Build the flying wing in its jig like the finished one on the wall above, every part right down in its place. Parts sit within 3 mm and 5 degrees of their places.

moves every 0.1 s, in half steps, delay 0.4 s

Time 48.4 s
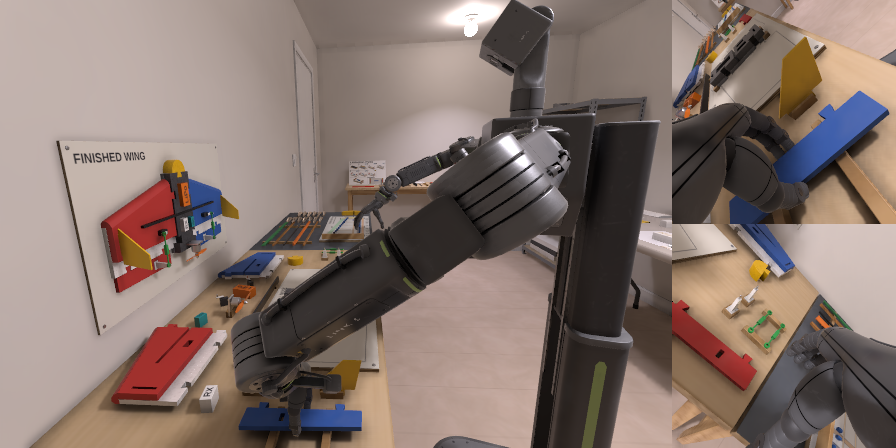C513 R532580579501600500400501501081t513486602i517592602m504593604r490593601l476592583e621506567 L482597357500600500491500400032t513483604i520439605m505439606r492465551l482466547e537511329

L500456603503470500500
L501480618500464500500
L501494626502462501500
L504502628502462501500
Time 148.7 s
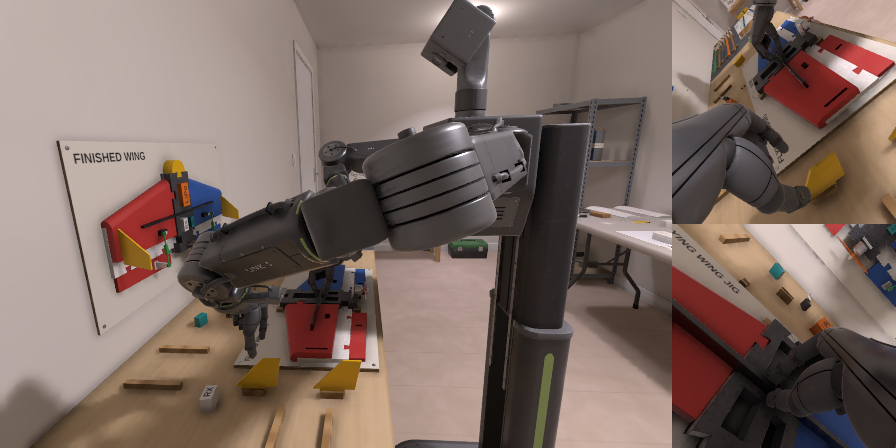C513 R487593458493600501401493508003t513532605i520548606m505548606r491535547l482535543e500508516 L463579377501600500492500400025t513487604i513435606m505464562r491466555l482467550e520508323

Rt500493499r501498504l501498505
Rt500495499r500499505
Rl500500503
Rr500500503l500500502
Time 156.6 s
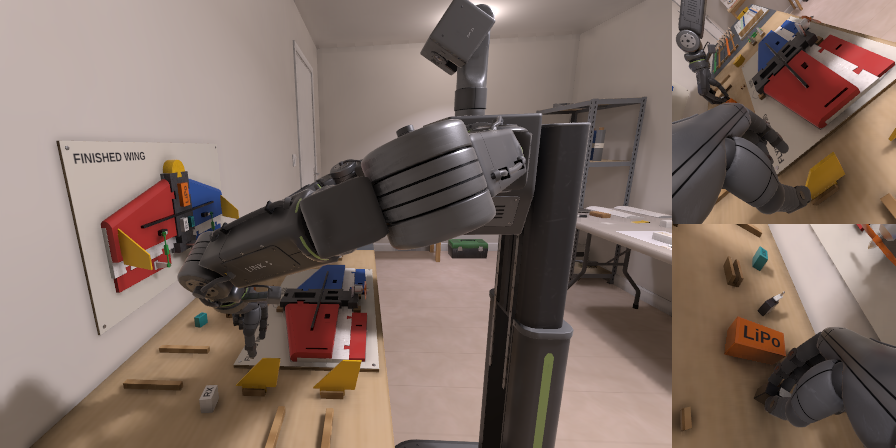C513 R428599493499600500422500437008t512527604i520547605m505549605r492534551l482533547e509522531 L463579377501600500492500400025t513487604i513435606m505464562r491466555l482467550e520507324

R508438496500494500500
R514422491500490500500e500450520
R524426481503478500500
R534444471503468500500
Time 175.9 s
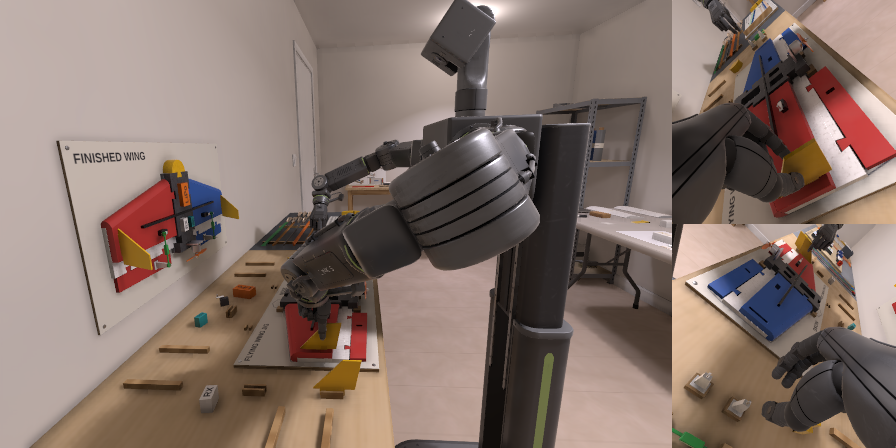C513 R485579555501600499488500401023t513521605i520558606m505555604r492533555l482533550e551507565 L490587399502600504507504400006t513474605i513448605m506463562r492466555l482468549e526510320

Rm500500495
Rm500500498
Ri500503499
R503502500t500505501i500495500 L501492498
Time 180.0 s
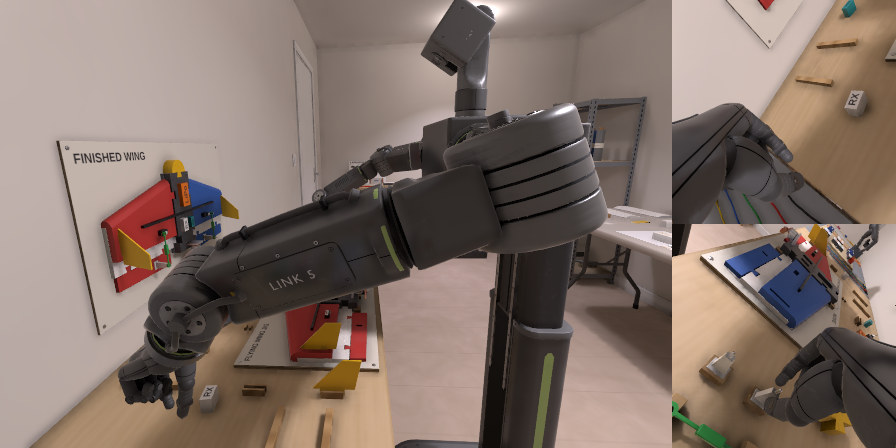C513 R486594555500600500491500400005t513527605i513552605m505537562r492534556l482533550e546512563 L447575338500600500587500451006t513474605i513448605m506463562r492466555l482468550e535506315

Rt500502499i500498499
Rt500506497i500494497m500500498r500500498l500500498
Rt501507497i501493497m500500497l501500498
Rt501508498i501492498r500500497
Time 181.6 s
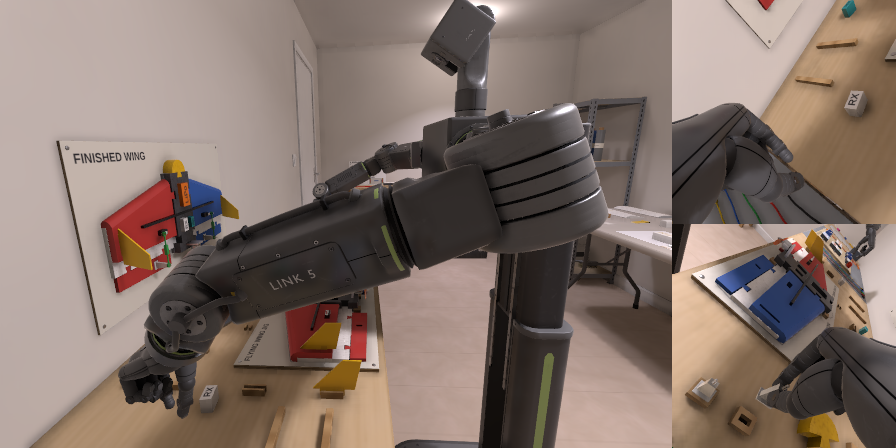C513 R487586549500600500491500400000t513532605i513546606m505537556r492533550l482533545e551509565 L447575338500600500587500451006t513474605i513448605m506463562r492466555l482468550e535506315

R523488390
R525488376497502500500
R528486366r500501499
R530486360
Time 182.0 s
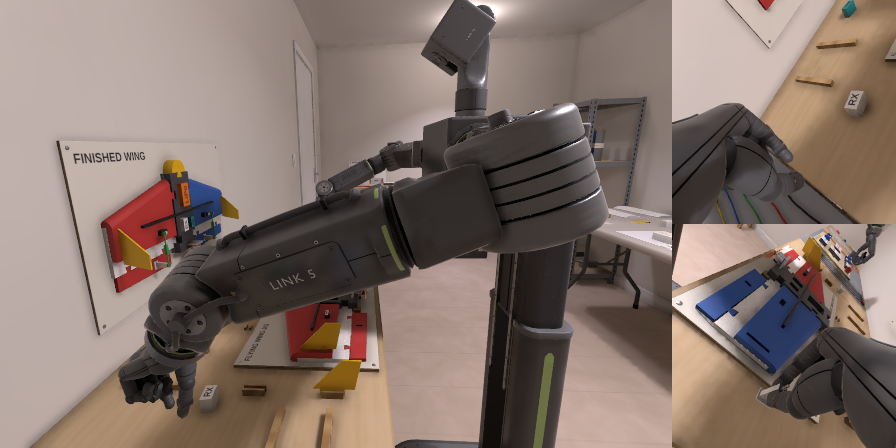C513 R490583535500600500491500400000t513532605i513546606m505537555r492534550l482533545e555508566 L447575338500600500587500451006t513474605i513448605m506463562r492466555l482468550e535506315

R530486360e456492489
R528486359e440488483
R528486359e428484476
R530486357e415482466
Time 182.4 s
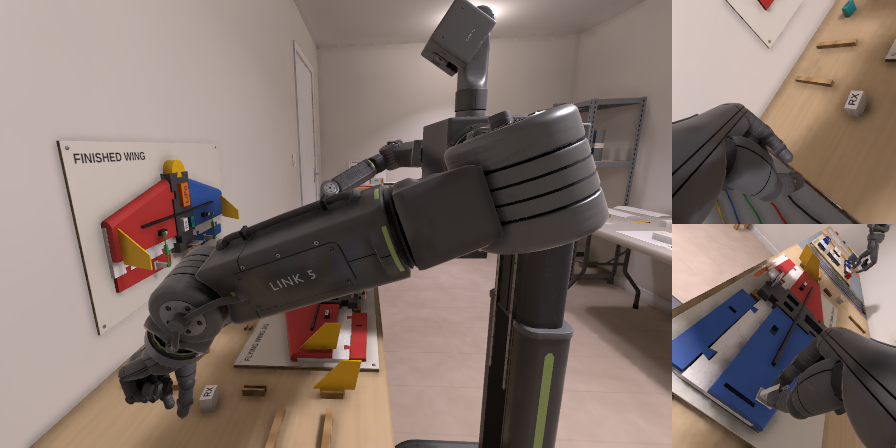C513 R493581514500600500491500400000t513532605i513546606m505537555r492535549l482534544e555507566 L447575338500600500587500451006t513474605i513448605m506463562r492466555l482468550e535506315

R531486358497500500500e410490460
R531486358e403496450
R531486358496502499500
R530486357
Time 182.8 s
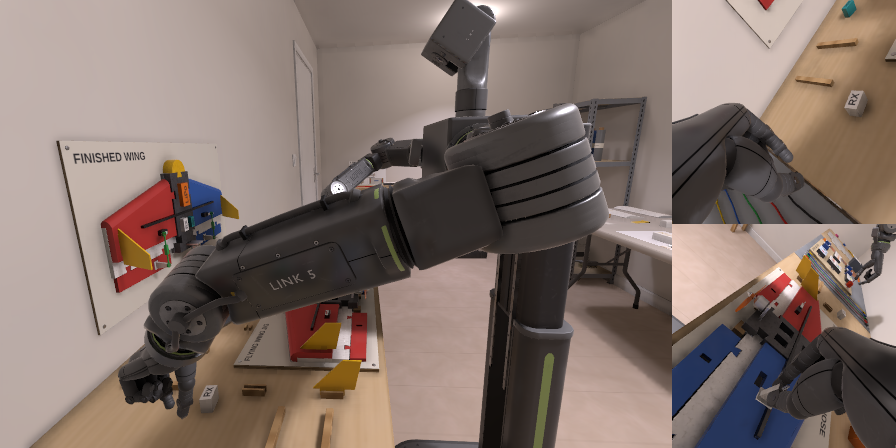C513 R498579491499600500490500400000t513532605i513546606m505537555r492535549l482534544e546505564 L447575338500600500587500451006t513474605i513448605m506463562r492466555l482468550e535506315

R530486357
R530488357
R530494357
R529504362496502502500
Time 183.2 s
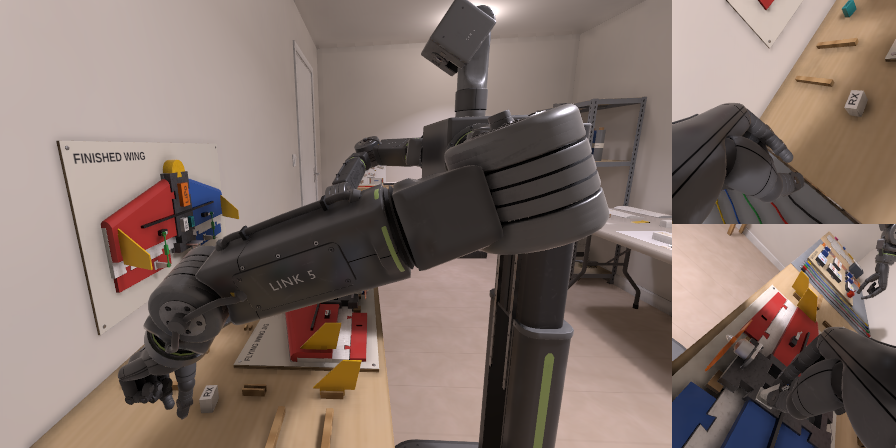C513 R502577468500600500490499401000t513532605i513546606m505537555r492535549l482534544e531504556 L447575338500600500587500451006t513474605i513448605m506463562r492466555l482468550e535506315

R525522376
R521540398
R515560426
R510572450
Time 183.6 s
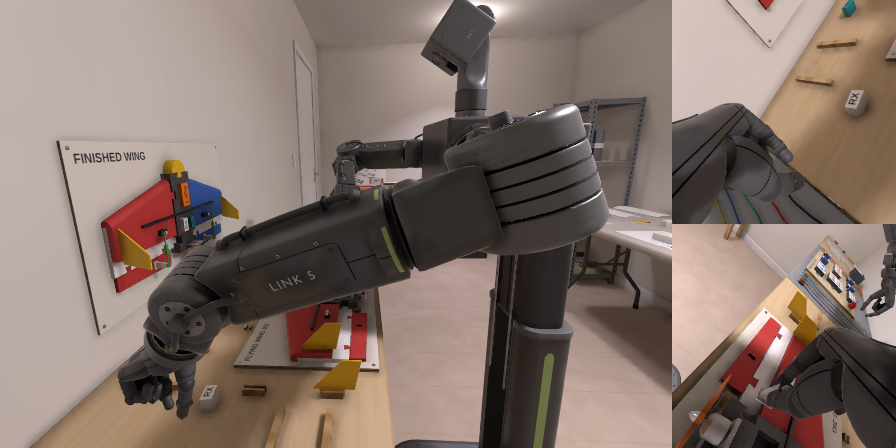C513 R507575444500600499490499401000t513532605i513546606m505537555r492535549l482534544e514506541 L447575338500600500587500451006t513474605i513448605m506463562r492466555l482468550e535506315

R506568472e496556465
R504556488e501540478
R502534497
hold
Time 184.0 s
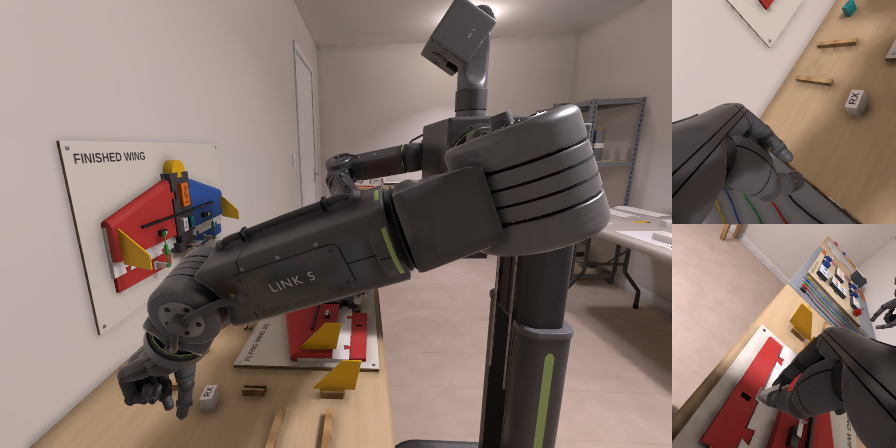C513 R510581429500600498489498401000t513532605i513546606m505537555r492535549l482534544e505517525 L447575338500600500587500451006t513474605i513448605m506463562r492466555l482468550e536506315

R502506501
hold
hold
hold
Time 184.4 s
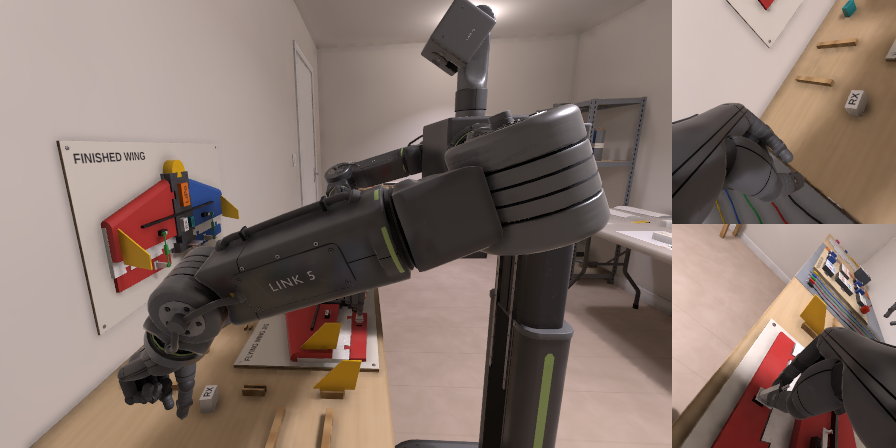C513 R511591425500600498489498401000t513532605i513546606m505537555r492535549l482534544e504525521 L447575338500600500587500451006t513474605i513448605m506463562r492466555l482468550e536506315

hold
hold
R502500504
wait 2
R502498504
hold
R503498502
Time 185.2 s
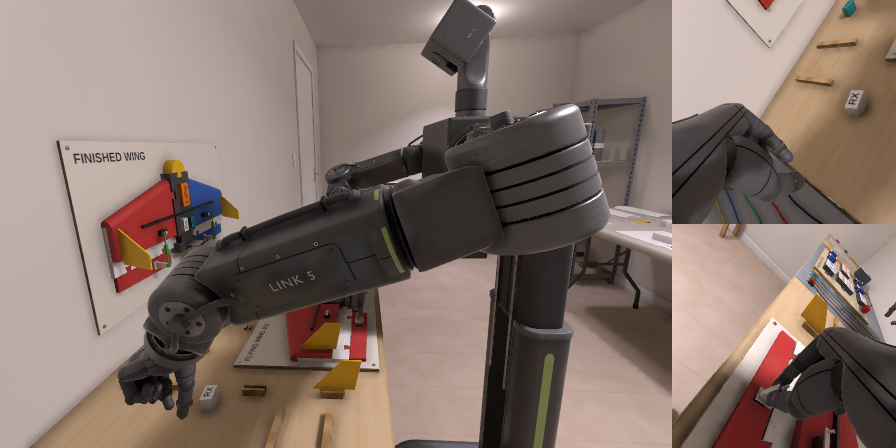C513 R510591425499600498489498401000t513532605i513546606m505537555r492535549l482534544e504526521 L447575338500600500587500451006t513474605i513448605m506463562r492466555l482468550e536506315

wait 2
R502500501498500499500
R500502503497500498500
R499502504495502496500
R500504503
R500508503
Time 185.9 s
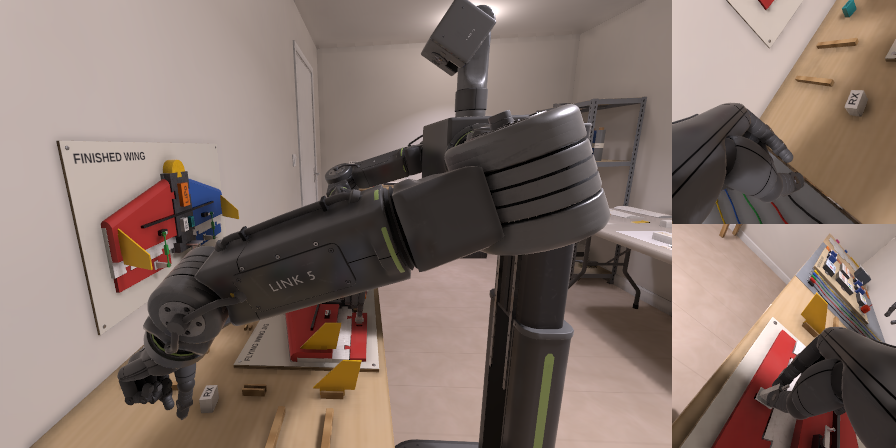C513 R511591426499600498489498401000t513532605i513546606m505537555r492535549l482534544e505526521 L447575338500600500587500451006t513474605i513448605m506463562r492466555l482468550e536506315

R502512501498500499500
R502514501
R503512502
hold
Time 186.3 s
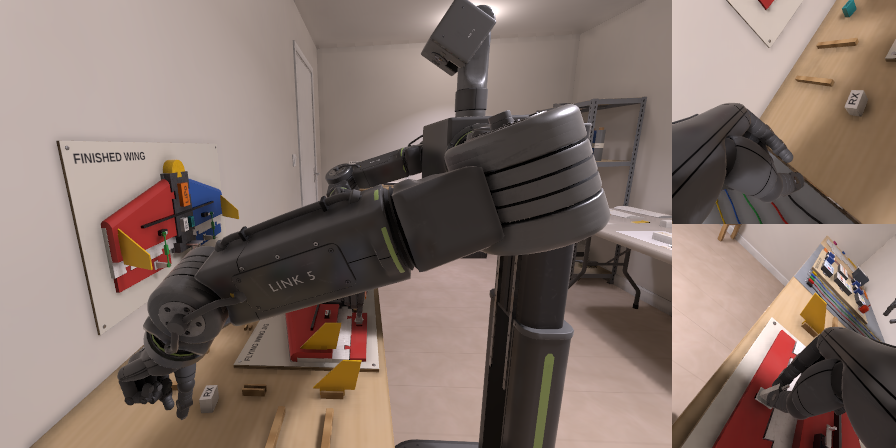C513 R510592426501600496488496401000t513532605i513546606m505537555r492535549l482534544e505526522 L447575338500600500587500451006t513474605i513448605m506463562r492466555l482468550e536506315

hold
hold
Rt500505498i501494497
R502504501t500502499i500498499
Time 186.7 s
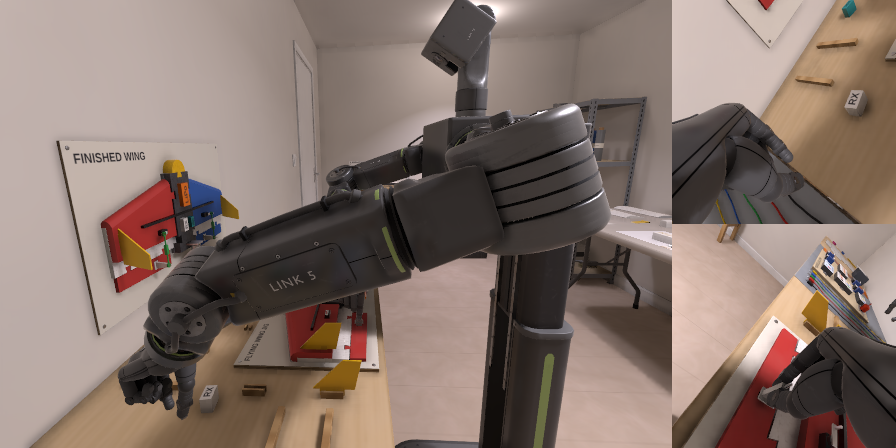C513 R510594426502600495488495401000t513532605i513546606m505537555r492535549l482534544e506527522 L447575338500600500587500451006t513474605i513448605m506463562r492466555l482468550e535506315

Rt500499500i500501500
Rt500499500i500501500
Rt500498500i500502500
Rt500498500i500502500
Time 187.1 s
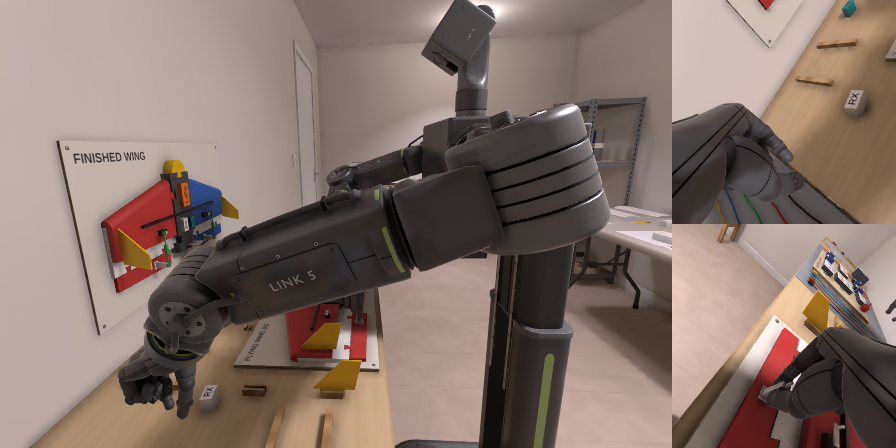C513 R510594426502600495488495401000t513532605i514546606m505537555r492535549l482534544e506527522 L447575338500600500587500451006t513474605i513448605m506463562r492466555l482468550e535506315

Rt500495500i499506500m500500501r500500501l500500501
Rm500500502
Rr500500502
Rm500500502r500498503l501498503
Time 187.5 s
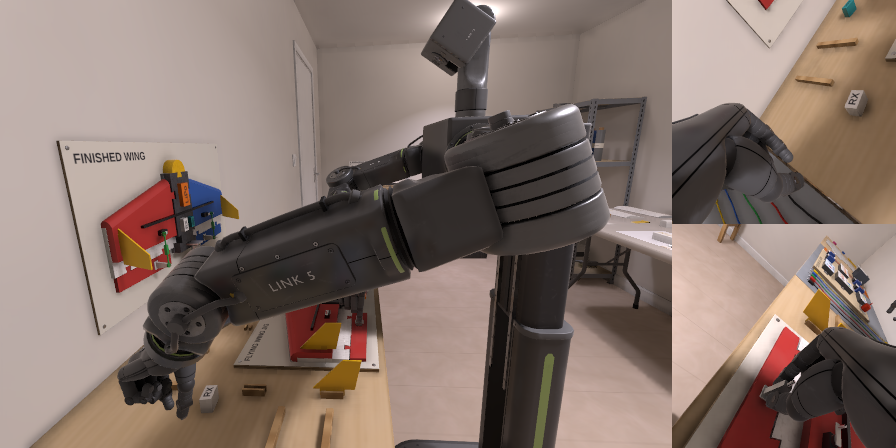C513 R510595426502600495488495401000t512530605i513548606m505537555r492535549l482534544e506528522 L447575338500600500587500451006t513474605i513448605m506463562r492466555l482468550e535506315

Rm500500502r500498503
Rr500498503
Rt500506500i501494500m500500504r500500504l500500503
hold
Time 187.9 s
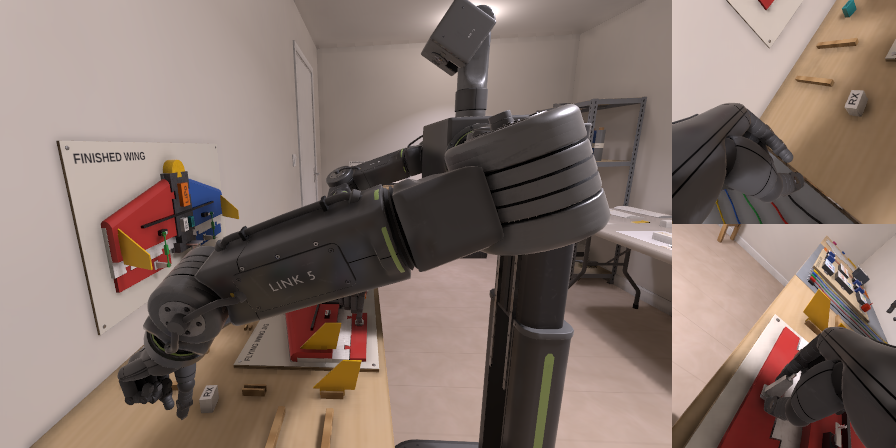C513 R510595426502600495488495401006t512526605i513553606m505537557r492535550l482534545e506528522 L447575338500600500587500451006t513474605i513448605m506463562r492466555l482468550e536506315

Ri501493500l500501502
Rt500505500i501493500
Rt500505500i501494499
Rt500503499i500496499
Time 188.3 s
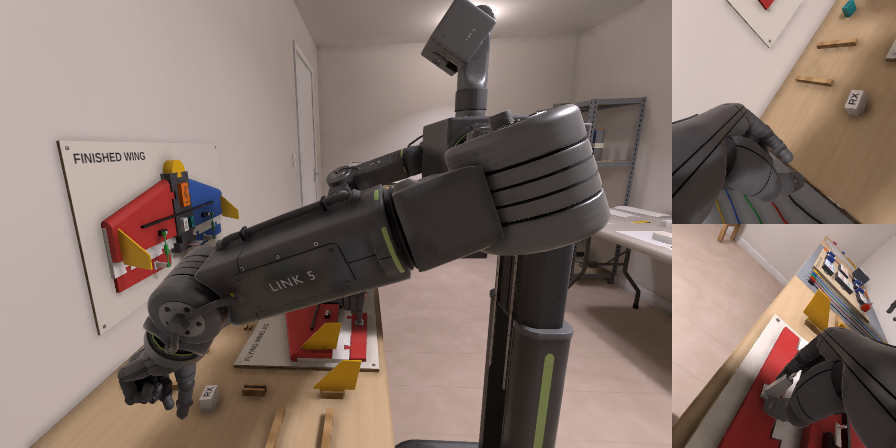C513 R510595426502600495488495401006t512526605i513553606m506537559r492533554l483532548e506528522 L447575338500600500587500451006t513474605i513448605m506463562r492466555l482468550e536506315

Rt501507497i501492497m500500499r500500498l500500499
Rt501508497m500500497l500500498
Rt501510497i501491497r500500497
Rt501509497m500500497l501500498
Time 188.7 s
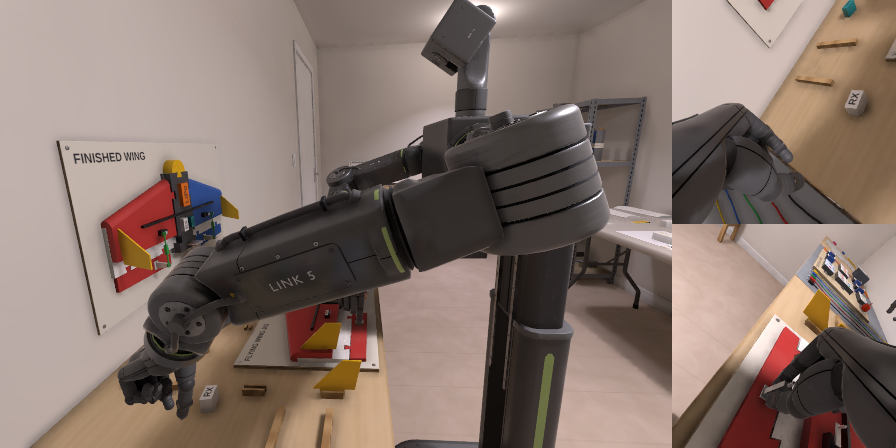C513 R510594426502600495488495401000t512531605i514547606m505537562r492533556l482533550e506528522 L447575338500600500587500451006t513474605i513448605m506463562r492466555l482468550e536506315

Rm500500497r500500497l501500498
hold
hold
R502492501m500500498r499501498l500500498
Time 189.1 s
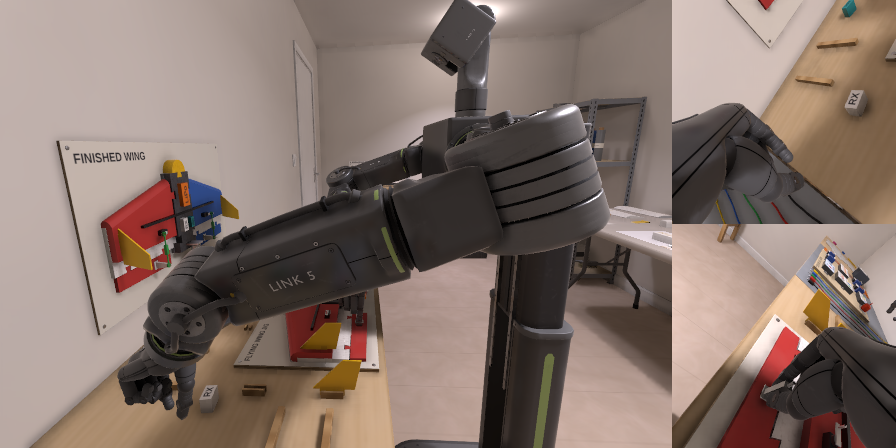C513 R510595426502600495488495401000t512532605i514546606m506537560r492533554l482533549e506528522 L447575338500600500587500451006t513474605i513448605m506463562r492466555l482468550e536506315

R502488501
R502488501
R503492502
hold
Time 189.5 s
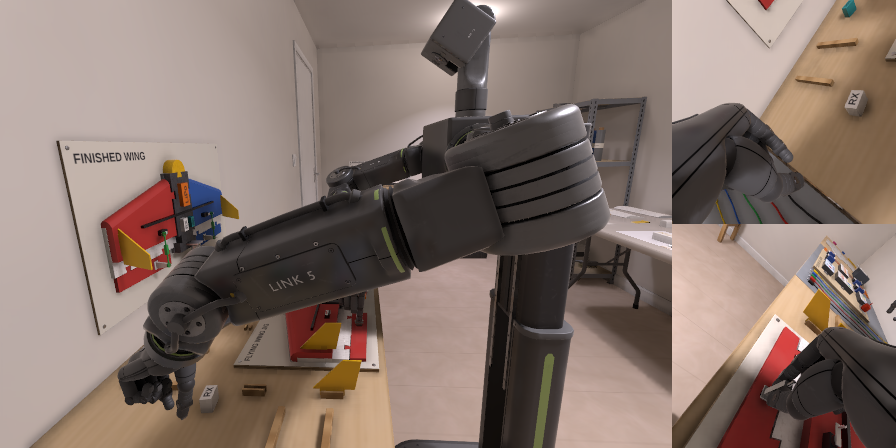C513 R510595426502600495488495401000t512532605i513546606m506537557r492533551l483533546e506528522 L447575338500600500587500451006t513474605i513448605m506463562r492466555l482468550e536506315

hold
hold
hold
R502500501
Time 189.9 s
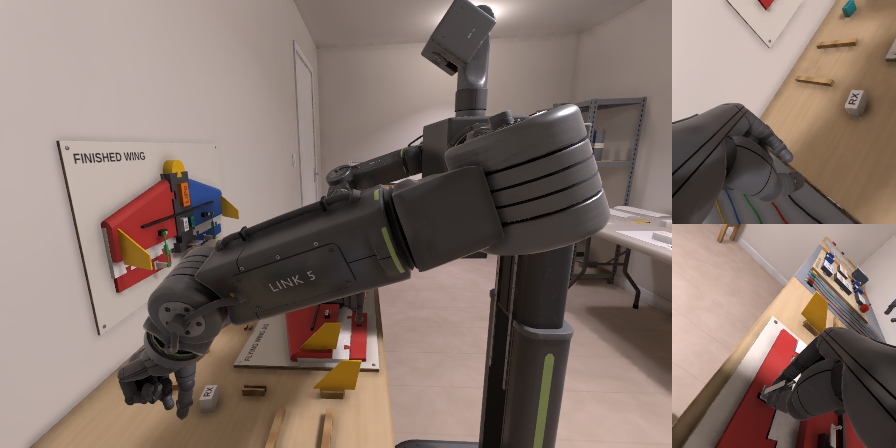C513 R510593426502600495488495401000t512532605i513546606m506537555r491534550l482533545e505527522 L447575338500600500587500451006t513474605i513448605m506463562r492466555l482468550e536506315

R502500501497502500500
R502502501494504501500
R503502502494506501500
R503502502494506501500
hold
R502504501497502500500
R502510501497502500500
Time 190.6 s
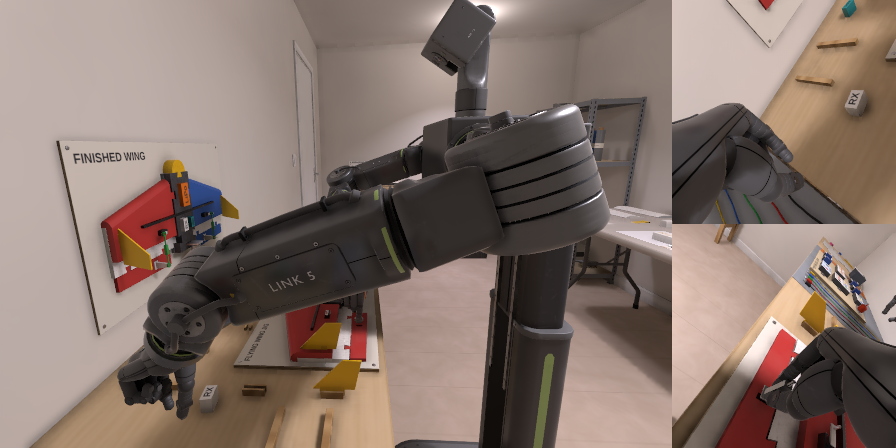C513 R510593426501600493487494401000t512532605i513546606m506537555r491534550l482533545e506528522 L447575338500600500587500451006t513474605i513448605m506463562r492466555l482468550e536506315

R502512501
R502512501
R503508502
R503506502
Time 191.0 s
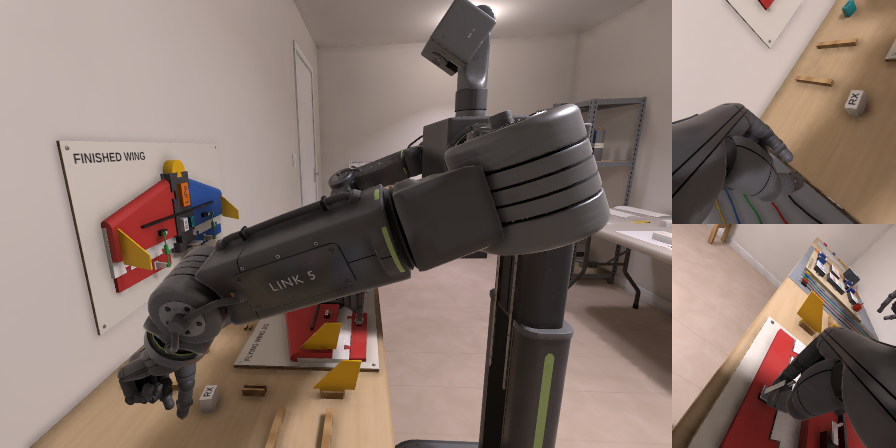C513 R510594426501600491485492402000t512532605i513546606m506537555r491534550l482533545e507530524 L447575338500600500587500451006t513474605i513448605m506463562r492466555l482468550e536506315

hold
hold
hold
Rt501507498i501493498r500501499l500501500
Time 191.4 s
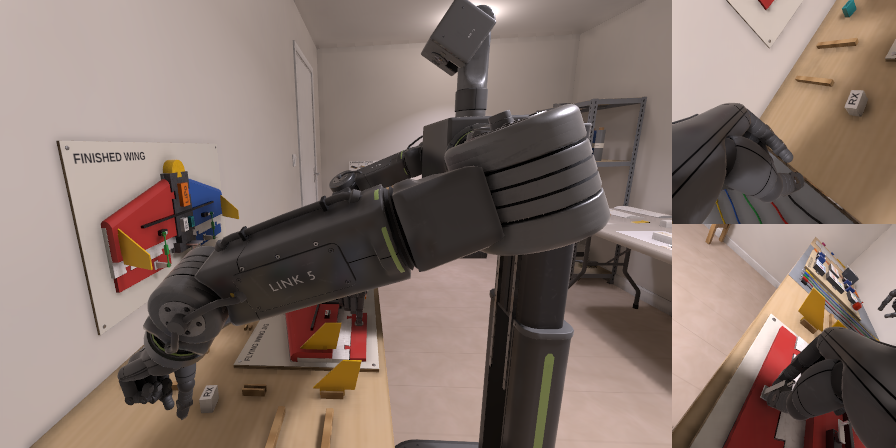C513 R510596426501600491484491402000t512532604i513546606m506537555r491534550l482533545e508532524 L447575338500600500587500451006t513474605i513448605m506463562r492466555l482468550e536506315

R502500501t500503499i500497499
Rt500499500i500501500r500499500l500499500
Rt500499500r500499501l500499500
Rt500498500i500502500
Rt500498500i499502500
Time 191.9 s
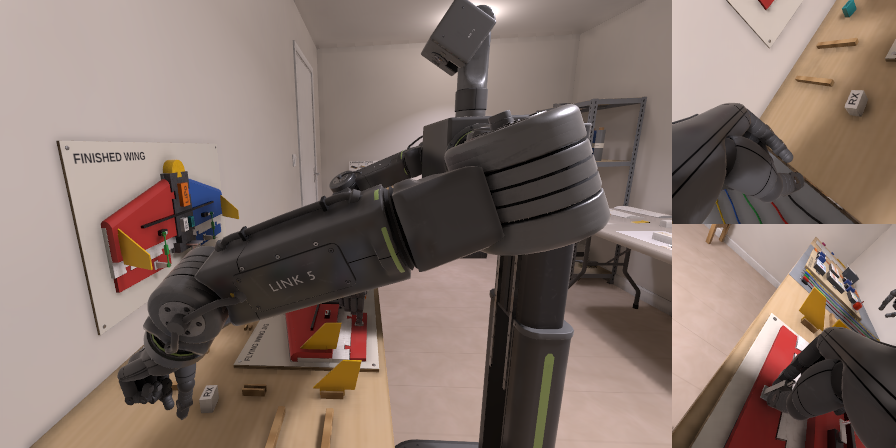C513 R510596426501600491484491402000t512532604i513546606m506537555r491534550l482533545e508532524 L447575338500600500587500451006t513474605i513448605m506463562r492466555l482468550e535506315

Rt500495500i499506500m500500501l501500501
Rm500499503r500500502
Ri500504499m500498503r500499502
Rt501499500m500499503r500500502l500500501
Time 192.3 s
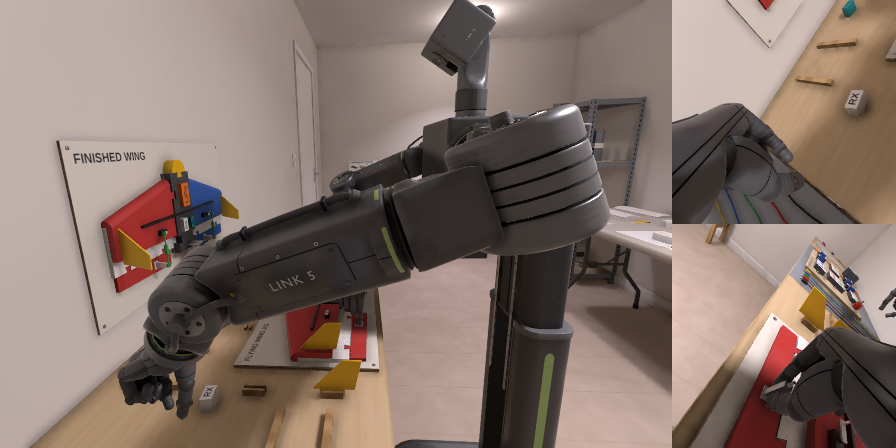C513 R510596426501600491484491402000t512530605i513548606m506537555r492534550l482533545e508532524 L447575338500600500587500451006t513474605i513448605m506463562r492466555l482468550e535506315

Rr500500502l500500501
R503486502t501495500i500506500m500500502r500500502l500501503
R503470502t500494500m500500502l500500503
R503448502r500500502
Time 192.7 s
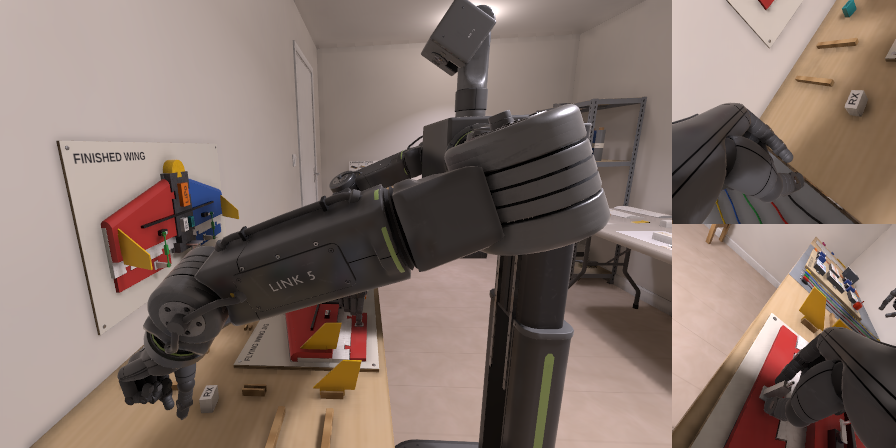C513 R510596426501600491484491402006t512525605i513553606m506535558r492533552l482533546e508532524 L447575338500600500587500451006t513474605i513448605m506463562r492466555l482468550e536506315

R503430500
R498422483500498500500m500501501l500500501e473442482
R492424461503498500500
R486440435503496500500
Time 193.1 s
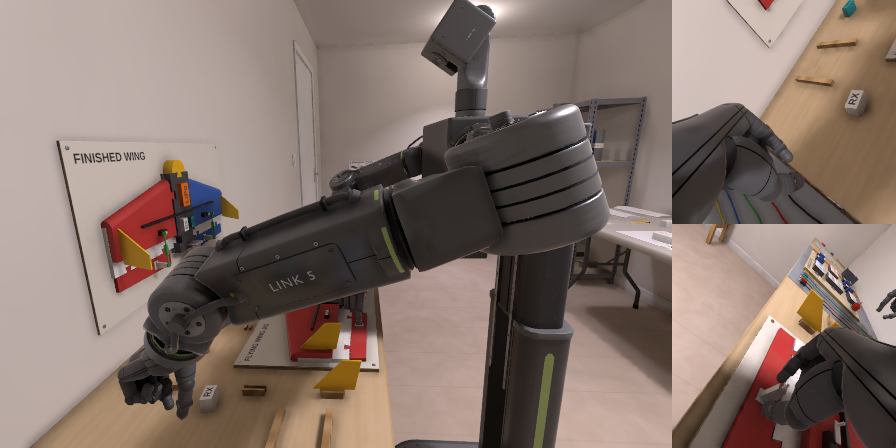C513 R510593426501600491484491402013t513521605i513558605m506535561r492533554l482533549e508531524 L447575338500600500587500451006t513474605i513448605m506463562r492466555l482468550e536506315

R482458417504496501500
R481474406504496501500
R480486400504496501500
R478494399504496501500
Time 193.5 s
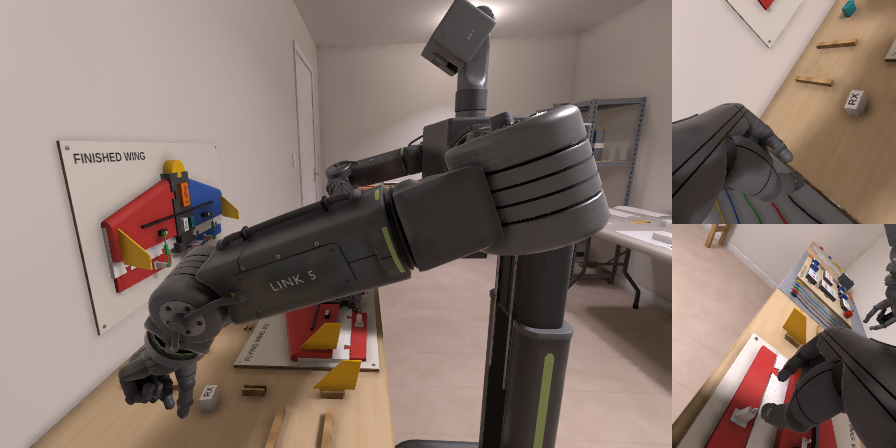C513 R509581422501600491485492401015t512520605i513559605m506536562r492533555l482533550e505523522 L447575338500600500587500451006t513474605i513448605m506463562r492466555l482468550e536506315

R478498399504496501500m500500501
R479500404503496502500
R480500413503496502500e503520410
R483502420503496502500e512542421
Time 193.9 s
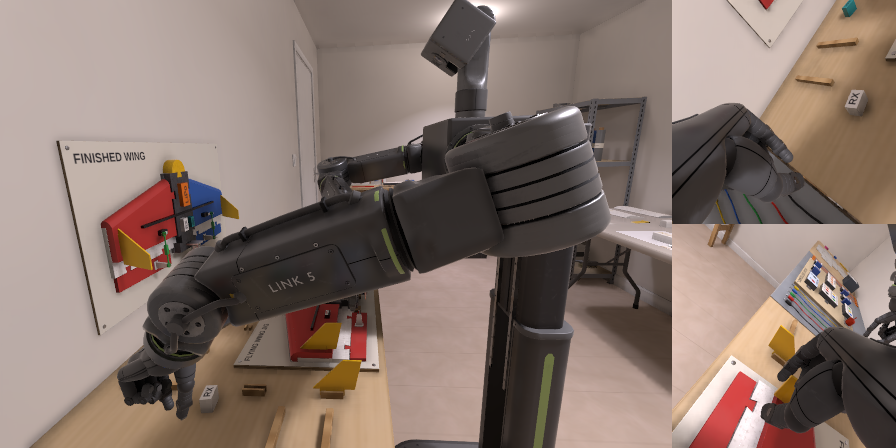C513 R506577406501600495487495401015t512520605i513559605m506536562r492533555l482533550e498519507 L447575338500600500587500451006t513474605i513448605m506463562r492466555l482468550e536506315

R485506424503496502500e520562423
R484512425e526568425
R484518431502498501500e532568427
R488524446502498501500e532558441
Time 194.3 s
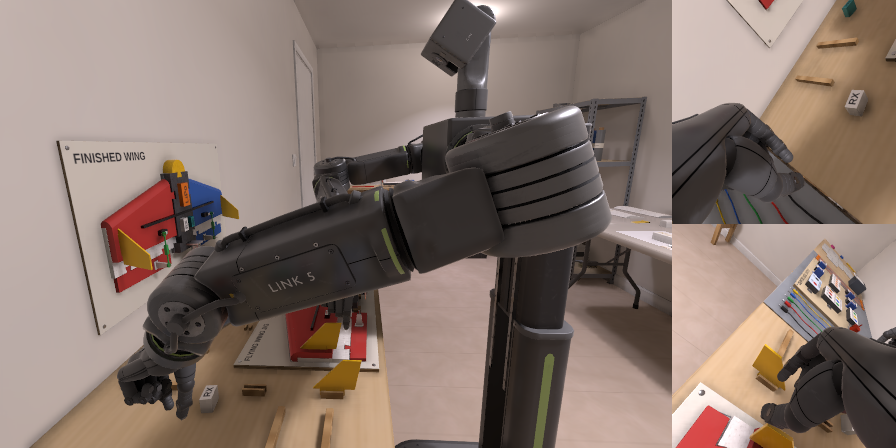C513 R502577390501600498490498401015t512520605i513559605m506536563r492533555l482533550e497519490 L447575338500600500587500451006t513474605i513448605m506463562r492466555l482468550e536506315

R494526465e527546458
R498520483e518530476
hold
hold
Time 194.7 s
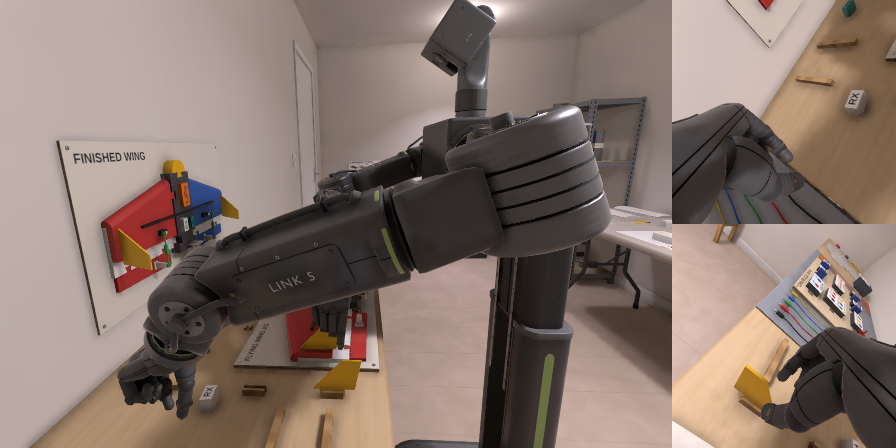C513 R499579378501600500492500400015t512520605i513559605m506536563r492533555l482533550e500529477 L447575338500600500587500451006t513474605i513448605m506463562r492466555l482468550e536506315

hold
hold
R502510501500502503500t500506500i499495500
R502522501500504503500
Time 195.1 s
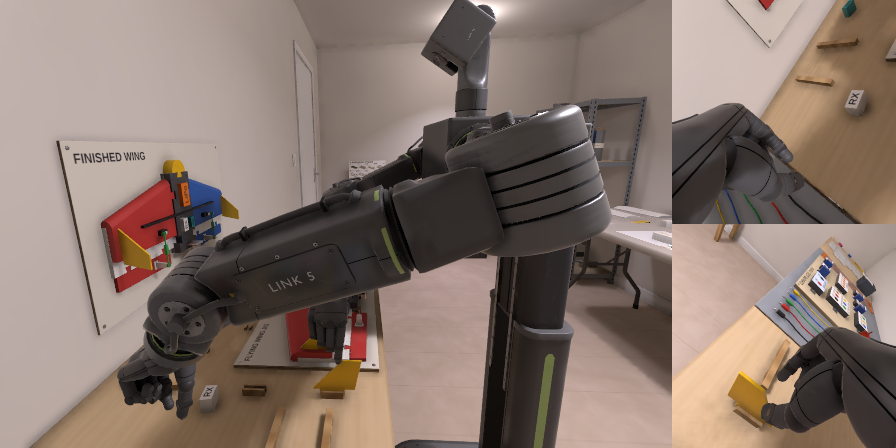C513 R498582375501600500492500400015t512520605i513559605m506536563r492533555l482533550e504534472 L447575338500600500587500451006t513474605i513448605m506463562r492466555l482468550e536506315

R503534502500506503500t500506500i500495500e514528495
R503538502t500505500i501494500e521540496
R502536504t500505500i501495500e521538496
R500530503t500505500i501495500
R502520501t500505500i500494500
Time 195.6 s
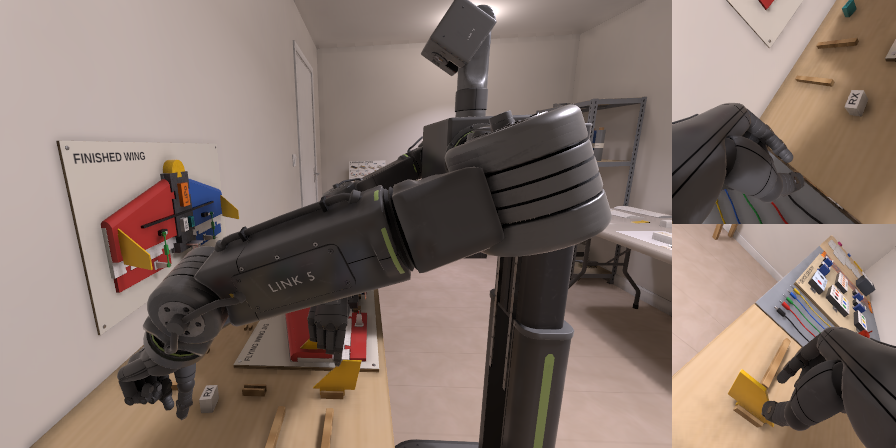C513 R498583374500600500492500400012t512522605i513557605m506536563r492533555l482533550e504535472 L447575338500600500587500451006t513474605i513448605m506463562r492466555l482468550e536506315

Rt500505500i500495500
R503502502t500505500i500494500
hold
Rt500505498i501493498m500500499l501500499
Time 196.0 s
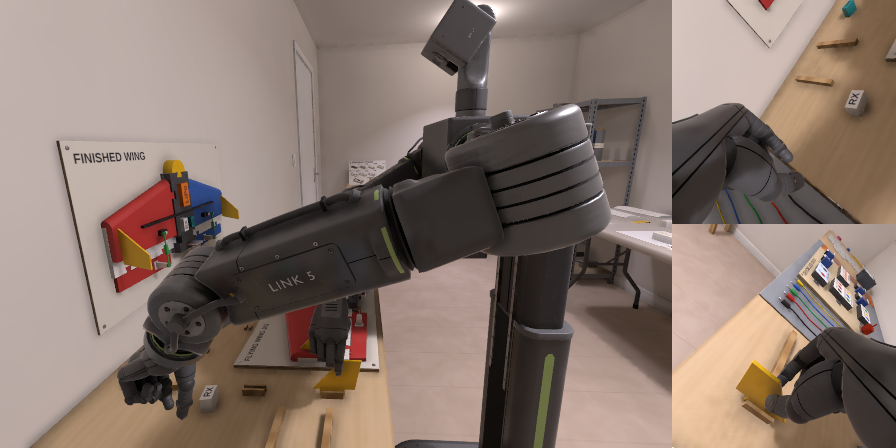C513 R498590374499600500490500401001t513529605i513550606m506536563r492533555l482533550e507541472 L447575338500600500587500451006t513474605i513448605m506463562r492466555l482468550e536506315

Rt501506497i501493497m500500497r500500498l501500498
Rt501509497i502491497
Rm500500497r500500497l500500498
R502490501i501492498m500500497l500500498
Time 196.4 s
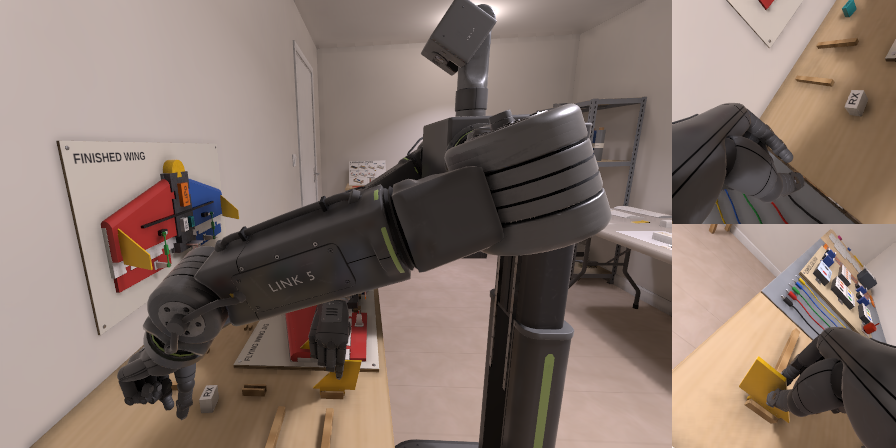C513 R498591374499600500490500401000t512532605i513546606m506536563r492533555l482533550e508542472 L447575338500600500587500451006t513474605i513448605m506463562r492466555l482468550e535506315

R502474501i501491497r500500498
R502450504
R502424504m500501498r500501498l500501499
R503404512
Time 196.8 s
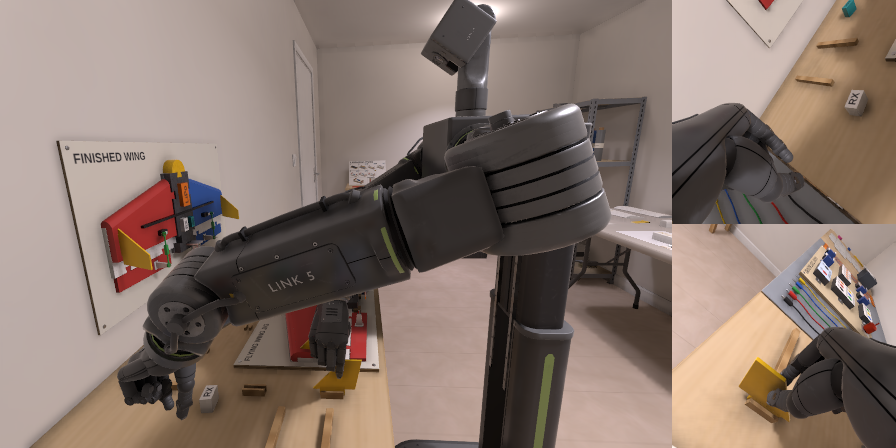C513 R498592374499600500489500401000t513533605i514545606m506536560r492533553l482533548e508542472 L447575338500600500587500451006t513474605i513448605m506463562r492466555l482468550e535506315

R502394524e470446520
R502398547e463432542
R505410574500502500500e463434570
R506432599e472452594
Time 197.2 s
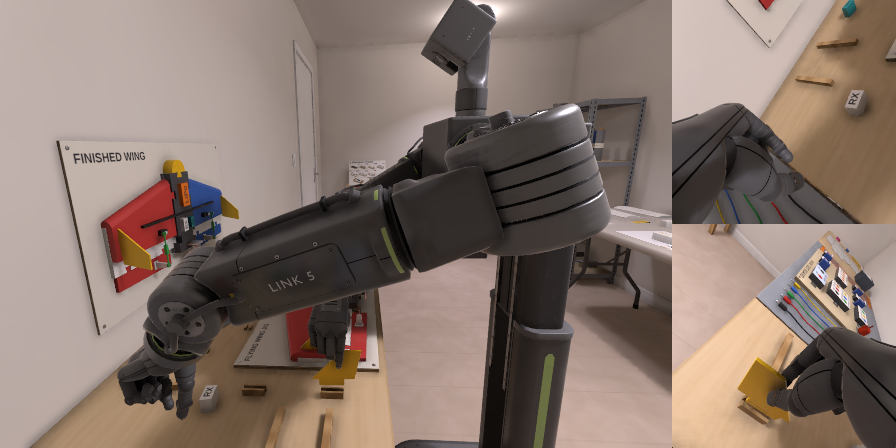C513 R498585375499600500489500401000t513533605i514545606m506537557r492533551l482533546e506539472 L447575338500600500587500451006t513474605i513448605m506463562r492466555l482468550e535506315

R506460622502502501500
R506484635
R507500640502502501500
R506508642502502501500e525516634
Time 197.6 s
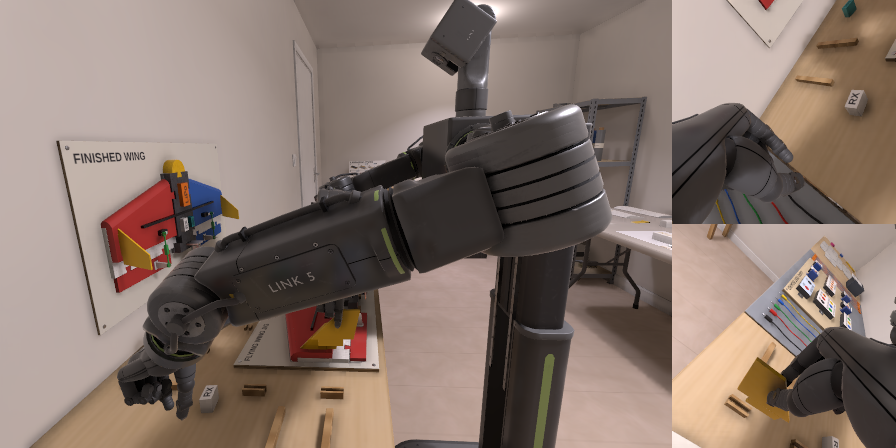C513 R498569381499600500489500401000t513533605i514545606m506537556r492534550l482534546e501529479 L447575338500600500587500451006t513474605i513448605m506463562r492466555l482468550e535506315

R506510642
R506512642502502501500
R506514642502502501500
R506514642
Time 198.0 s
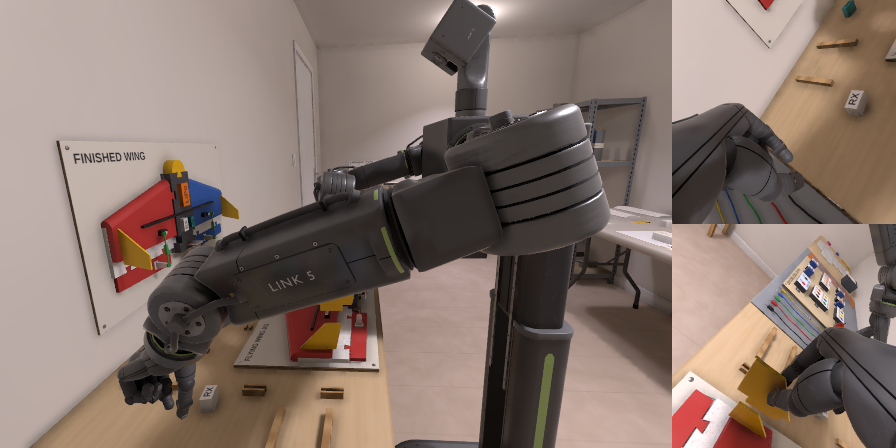C513 R498564401497600500488500401000t513533605i514545606m506537556r492534550l482534546e499527499 L447575338500600500587500451006t513474605i513448605m506463562r492466555l482468550e536506315

R506514642502500501500
R506512642503502502500
R506512642
R506512642502502501500
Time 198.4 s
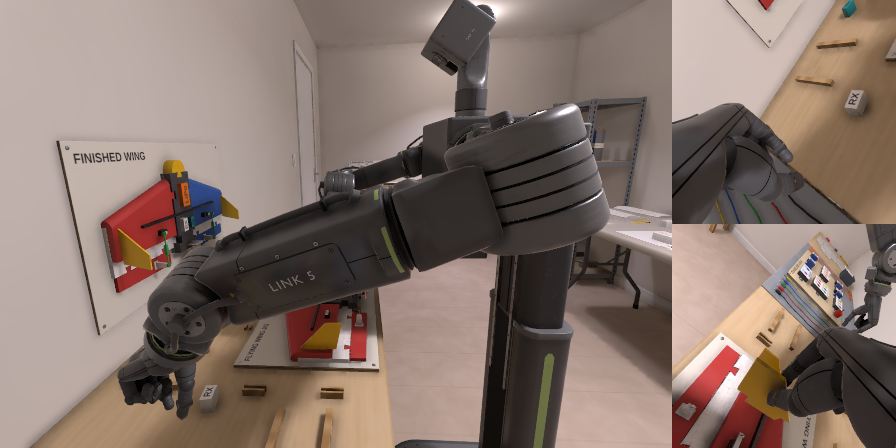C513 R499565424496600500487499401000t513533605i514545606m506537556r492534550l482534546e506529522 L447575338500600500587500451006t513474605i513448605m506463562r492466555l482468550e536506315

R506514642502502501500
R506514642
R505512644502502501500
R505512644500502503500
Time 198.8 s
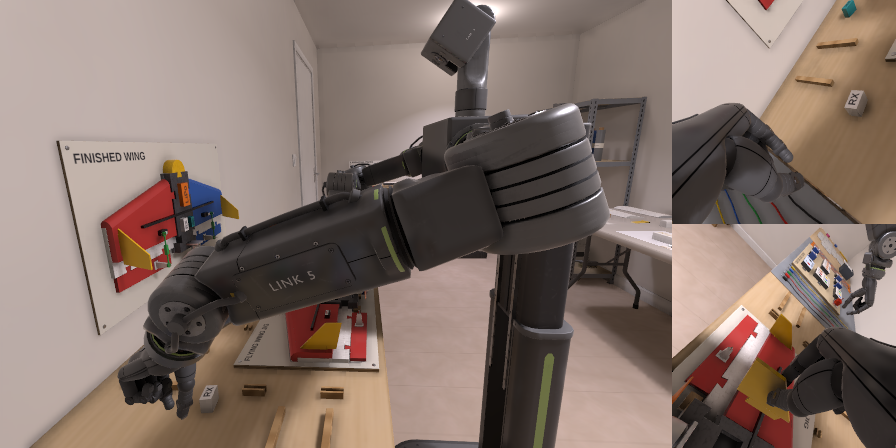C513 R499567447495600501486500401000t513533605i514545606m506537556r492534550l482534546e520527543 L447575338500600500587500451006t513474605i513448605m506463562r492466555l482468550e536506315

R506512642502502504500
R507514638
R506514629
R504516621502502501500
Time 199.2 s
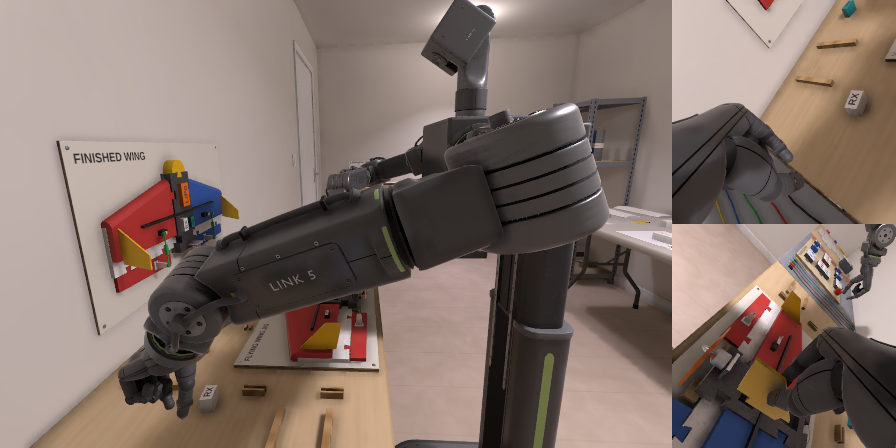C513 R500569470494600501485500401000t513533605i514545606m506537556r492534550l482534546e539521558 L447575338500600500587500451006t513474605i513448605m506463562r492466555l482468550e535506315

R504520615
R504530605502502501500t502509497i501492497r500501499l500500499
R503540590502502501500
R504546565
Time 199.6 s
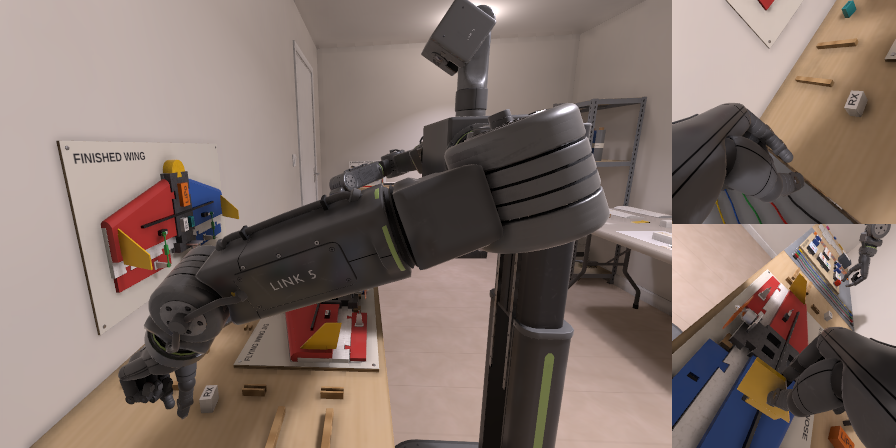C513 R500572493492600501484500401000t513533605i514545606m506537556r492534550l482534546e558515566 L447575338500600500587500451006t513474605i513448605m506463562r492466555l482468550e535506315

R504546541
R503536520502500501500
hold
hold
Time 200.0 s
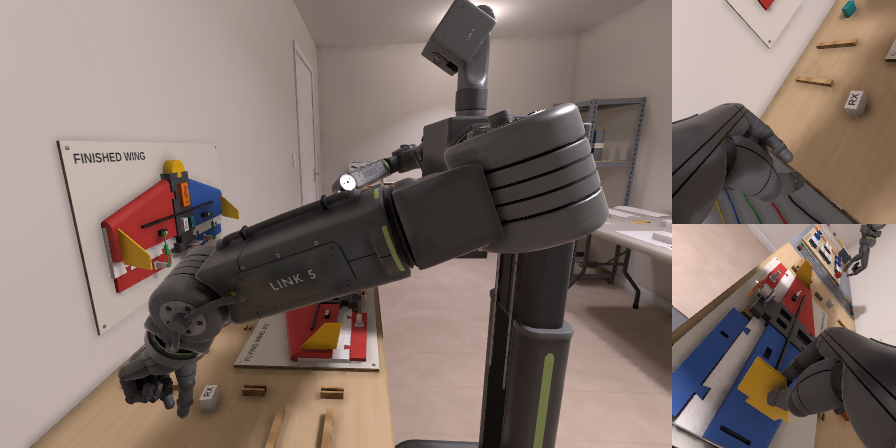C513 R501576510492600501483500401000t513533605i514545606m506537556r492535549l482534545e567511568 L447575338500600500587500451006t513474605i513448605m506463562r492466555l482468550e535506315

hold
hold
hold
hold
